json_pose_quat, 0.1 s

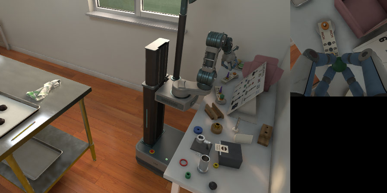R 295 439 157, 26 33 -91, 31 -92 -24, 24, tips 0 -19 156, 21 0 156, 0 23 156, -21 0 157. Base. Camera 542 -1236 1017, -43 67 -61, 84 55 0
{"arm": {"position": [0.295, 0.439, 0.157], "rotation": [0.148, -0.967, -0.135, -0.156], "gripper": 0.024, "thumb": [0.000, -0.019, 0.156], "index": [0.021, 0.000, 0.156], "middle": [0.000, 0.023, 0.156], "ring": [-0.021, 0.000, 0.157]}, "base": [0.000, 0.000, 0.000]}

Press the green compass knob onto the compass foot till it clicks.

{"arm": {"position": [0.302, 0.490, 0.135], "rotation": [0.097, -0.981, -0.136, -0.099], "gripper": 0.009, "thumb": [0.000, 0.005, 0.142], "index": [-0.019, 0.002, 0.127], "middle": [0.000, -0.019, 0.125], "ring": [0.021, 0.002, 0.125]}}
